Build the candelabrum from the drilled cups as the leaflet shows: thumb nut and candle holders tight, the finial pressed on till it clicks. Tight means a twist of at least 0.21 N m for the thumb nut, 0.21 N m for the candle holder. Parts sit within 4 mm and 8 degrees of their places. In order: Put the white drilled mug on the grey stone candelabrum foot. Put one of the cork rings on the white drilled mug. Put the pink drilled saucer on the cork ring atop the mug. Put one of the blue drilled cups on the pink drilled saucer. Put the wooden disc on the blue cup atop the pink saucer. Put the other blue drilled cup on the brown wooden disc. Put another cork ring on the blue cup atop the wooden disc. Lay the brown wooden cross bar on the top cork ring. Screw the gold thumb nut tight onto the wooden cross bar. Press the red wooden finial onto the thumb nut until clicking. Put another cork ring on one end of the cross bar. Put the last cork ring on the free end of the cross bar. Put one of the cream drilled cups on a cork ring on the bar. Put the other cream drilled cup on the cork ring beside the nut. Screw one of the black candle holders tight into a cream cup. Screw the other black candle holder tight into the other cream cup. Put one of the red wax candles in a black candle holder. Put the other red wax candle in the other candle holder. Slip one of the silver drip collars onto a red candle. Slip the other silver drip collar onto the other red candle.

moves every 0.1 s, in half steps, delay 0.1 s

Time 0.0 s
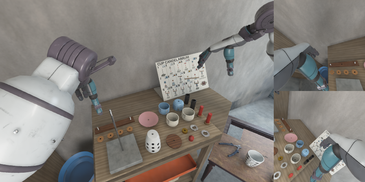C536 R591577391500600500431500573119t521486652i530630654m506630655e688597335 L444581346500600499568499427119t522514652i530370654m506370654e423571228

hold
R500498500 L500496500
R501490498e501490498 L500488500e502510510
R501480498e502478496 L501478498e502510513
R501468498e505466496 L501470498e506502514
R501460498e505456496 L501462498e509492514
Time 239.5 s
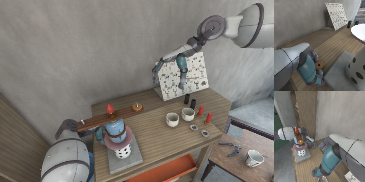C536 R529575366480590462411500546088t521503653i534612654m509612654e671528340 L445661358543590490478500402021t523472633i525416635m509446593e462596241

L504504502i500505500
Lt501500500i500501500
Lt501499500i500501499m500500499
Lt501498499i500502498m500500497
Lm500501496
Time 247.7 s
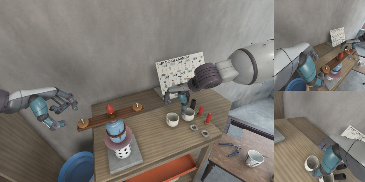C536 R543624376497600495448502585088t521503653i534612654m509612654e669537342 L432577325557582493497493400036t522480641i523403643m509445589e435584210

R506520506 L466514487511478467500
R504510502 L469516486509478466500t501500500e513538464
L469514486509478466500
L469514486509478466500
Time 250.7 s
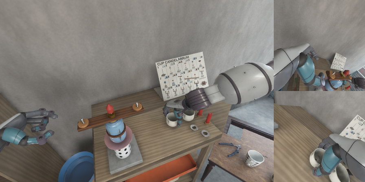C536 R542648376500600499454501589076t521510653i534606654m509607654e659547344 L418582320588537531533500406036t523481642i523403643m509446593e443604195

Rt500505500i500494500m500495500
Rt500505500i500494500m500495500
Rt500504500i500500501m500495500
Rt500499500i500501500m500495500
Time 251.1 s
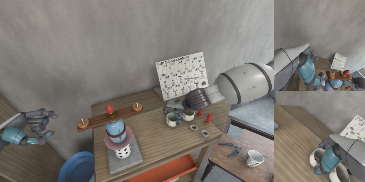C536 R542648376500600499454501589067t521514653i534601654m509602654e659547344 L418582320588537531533500406036t523481642i523403643m509446593e443604195

Rt501504500i499498500m500499500
Rt501512499i499493499m500496499
Rt501521498i499490499m500493498
Rt501521498i499490499m500491498
Rt501522498i499489499m500490498
R500488500i499488499
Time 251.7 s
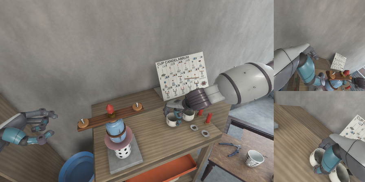C536 R542648376500600499454501589064t521516653i534600654m509600654e659547344 L418582320588537531533500406036t523481642i523403643m509446593e443604195

R499476502
R499468502
R500468500
R500478500
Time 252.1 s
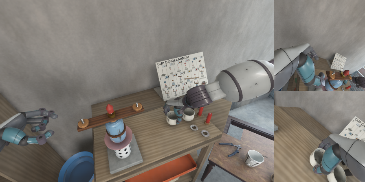C536 R542643376500600499454501589063t521516653i534599654m509600654e661545344 L418582320588537531533500406036t523481642i523403643m509446593e443604195

hold
hold
hold
R498482499
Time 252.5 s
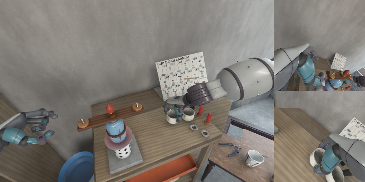C536 R542641377500600499454501589063t521516653i534599654m509600654e661545344 L418582320588537531533500406036t523481642i523403643m509446593e443604195

R498462499e504478500
R500428500e512464499
R500404500e517456498 L501500498
R500388500e521456495
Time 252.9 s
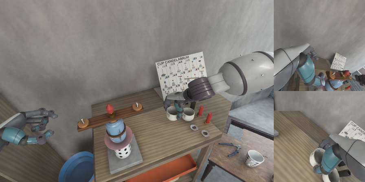C536 R541629376500600500454500589063t521516653i534599654m509600654e663539343 L418582320588537531533500406036t523481642i523403643m509446593e443604195

R500384500e516454495
R498384499e514454496
R494386499e508456498
R479386500e492458502
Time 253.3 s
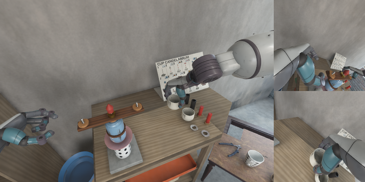C536 R541609376500600499454500589063t521516653i534599654m509600654e666532342 L418582320588537531533500406036t523481642i523403643m509446593e443604195

R464390499e473458508
R440404498e449460516
R422416497e428462521
R406432498e411466523
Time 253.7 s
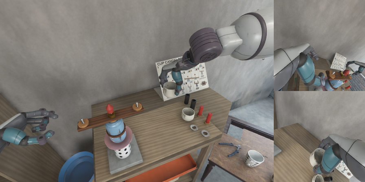C536 R530585376500600499454501589063t521516653i534599654m509600654e658522345 L418581320588537531533500406036t523481642i523403643m509446593e443604195

R398448496e400472522
R391456496e395476519
R389460495e390476514
R392466490e393478509
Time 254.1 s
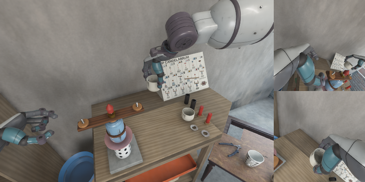C536 R509576375500600498454502589063t521516653i534599654m509600654e637516349 L418582320588537531533500406036t523481642i523403643m509446593e443604195

R393462484e394478503
R394460473e397478497
R398464462e399478494
R405466449e404478489
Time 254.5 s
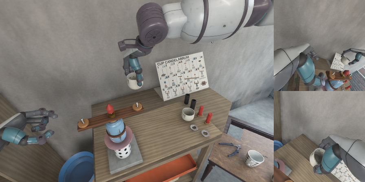C536 R487569371500600498454502589063t521516653i534599654m509600654e615512349 L418582320588537531533500406036t523481642i523403643m509446593e443604195

R410464439e408478485
R416462428e415474482
R424466421502500501500e418476479
R430468415e419478477
